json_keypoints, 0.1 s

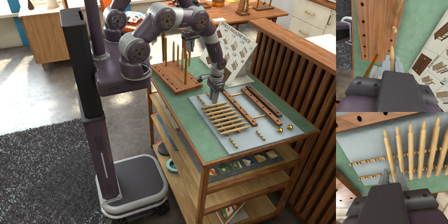R 482 -138 70, -1 0 -100, -1 -100 0, 22. L 489 204 206, 0 1 -100, 99 12 0, 14. Base. Camera -150 -1159 908, 27 74 -62, 94 -35 -1
{"right": {"points": [483.0, -138.9, 189.7, 482.3, -117.4, 69.8, 481.8, -159.2, 69.6]}, "left": {"points": [488.5, 203.3, 326.1, 505.5, 206.1, 206.1, 472.0, 202.0, 206.0]}, "base": [0.0, 0.0, 0.000]}

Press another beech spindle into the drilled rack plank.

{"right": {"points": [482.5, -139.2, 189.7, 481.8, -117.8, 69.8, 481.3, -159.5, 69.6]}, "left": {"points": [488.3, 203.3, 326.2, 498.5, 205.2, 206.3, 478.7, 202.7, 206.2]}, "base": [0.0, 0.1, 0.000]}
